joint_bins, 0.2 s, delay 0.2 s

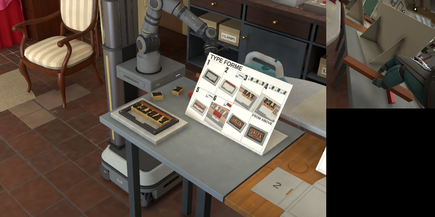R joints 11 11 26 112 -64 47 107, 524 8 94, 21 -3 -98, 63 -76 16, 7, tips 13 26 104, 14 53 105, 5 38 53. Torso joints 480. Base. Camera 1583 -1437 1044, -59 60 -53, 71 70 0

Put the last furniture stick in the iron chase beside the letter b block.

145 121 130 130 184 99 31 0 128 128 128 128 128 128 128 128 128 128 128 128 128
